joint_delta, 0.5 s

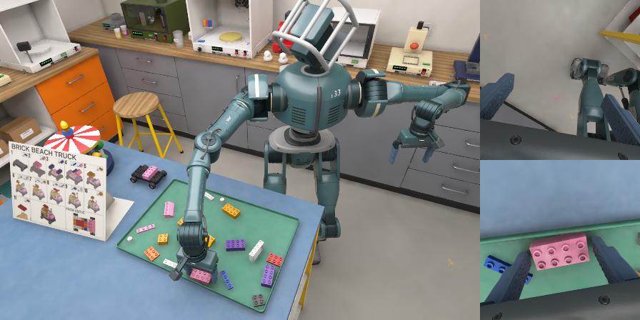R joints 87 34 -106 34 -77 78 18, 611 -411 24, 0 0 -100, -33 -94 0, 77. L joints 134 96 -120 144 -82 102 -130, 249 328 148, 0 1 -100, 0 -100 -1, 110. Torso joints 385. Base. Camera 1091 -248 906, -75 -3 -66, 0 100 -5

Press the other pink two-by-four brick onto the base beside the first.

R500500500500500500500474
